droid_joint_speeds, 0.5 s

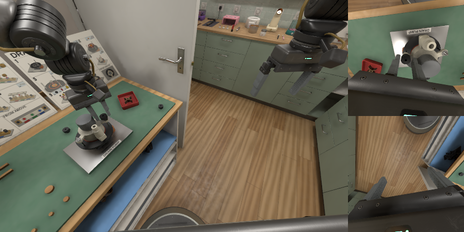R joints -29 140 53 117 -77 42 157, 425 -318 1125, 0 0 -100, 0 100 0, 110. L joints 130 31 -124 117 -65 25 -154, 475 243 1003, 0 0 -100, -57 82 0, 31. Torso joints 667. Camera 129 -5 1361, 67 -4 -74, -6 -100 0

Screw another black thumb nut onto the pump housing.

[0.00, 0.01, 0.00, -0.01, 0.00, 0.01, 0.00, 0.00, 0.27, 0.08, 0.03, -0.19, -0.26, 0.32, 0.75, 0.72, -0.002]
